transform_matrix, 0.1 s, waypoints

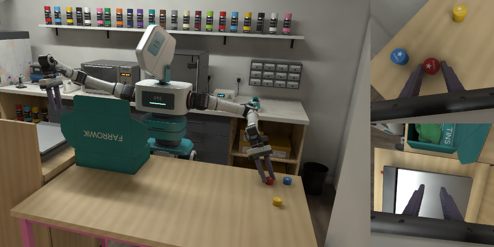R 416 -488 282, 0 14 -99, 100 2 0, 40. L 337 674 23, 41 43 -81, 72 -70 0, 46. Base. Camera 1747 619 747, -91 -25 -32, -28 96 4
right matrix: -0.024 1.000 -0.004 0.416 0.989 0.024 0.143 -0.488 0.143 0.000 -0.990 0.282; gripper: 0.040
left matrix: 0.565 0.716 0.411 0.337 0.575 -0.698 0.426 0.674 0.592 -0.004 -0.806 0.023; gripper: 0.046
base: 0.000 0.000 0.000

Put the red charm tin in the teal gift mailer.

right matrix: -0.024 1.000 0.002 0.416 0.989 0.024 0.146 -0.488 0.146 0.006 -0.989 0.282
left matrix: 0.563 0.718 0.410 0.337 0.579 -0.696 0.424 0.674 0.590 -0.002 -0.807 0.023; gripper: 0.037
